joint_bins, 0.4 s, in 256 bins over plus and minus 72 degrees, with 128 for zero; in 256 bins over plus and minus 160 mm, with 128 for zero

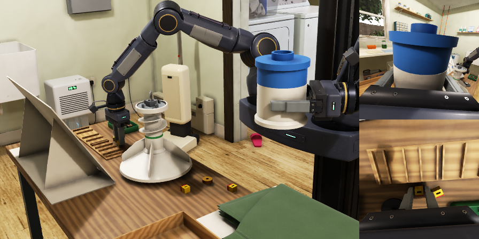R joints 16 60 -38 72 22 44 -49, 486 -497 758, 0 0 -100, 1 -100 0, 27. L joints 35 17 -6 121 88 76 29, 461 268 1091, 73 -68 0, -68 -73 0, 98. Torso joints 523. Base. Camera 1086 877 1356, -50 -80 -34, -83 55 -5

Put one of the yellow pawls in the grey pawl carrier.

127 126 127 129 128 129 128 0 128 128 128 128 128 128 128 204 128 128 128 128
